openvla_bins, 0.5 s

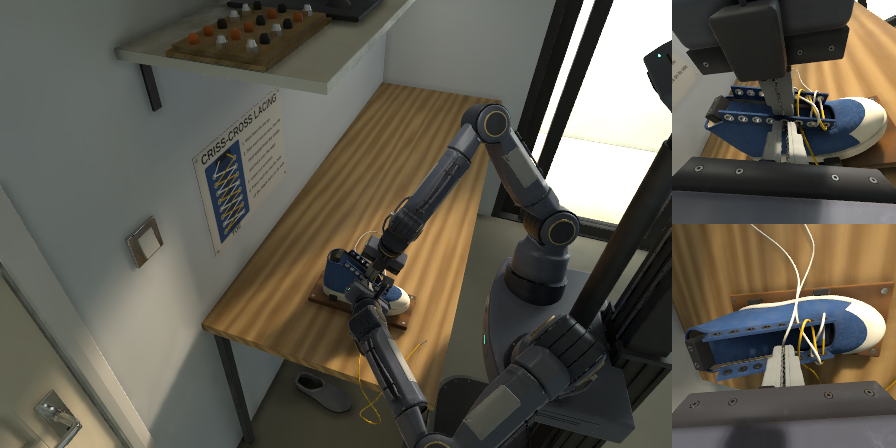R 96 143 1239, -34 62 70, 87 49 -1, 3. L 83 169 1220, 5 -27 96, 77 62 14, 6. Base. Camera 1047, 0 -76 -65

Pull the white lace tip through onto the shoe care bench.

128 128 128 128 128 128 8 128 129 128 128 128 128 7 128 128 128
